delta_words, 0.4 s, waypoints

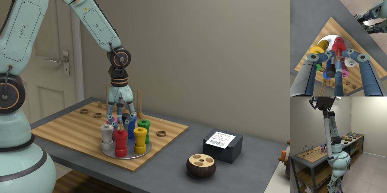R -87 534 1159, 0 100 2, -93 -1 36, 22, tips 0 -19 146, 16 9 146, -16 10 147. Base. Camera 683, 0 35 94, 100 -1 0

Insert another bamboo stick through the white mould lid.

R up 6 open 1t500500500i500500500m499500500 B500500500
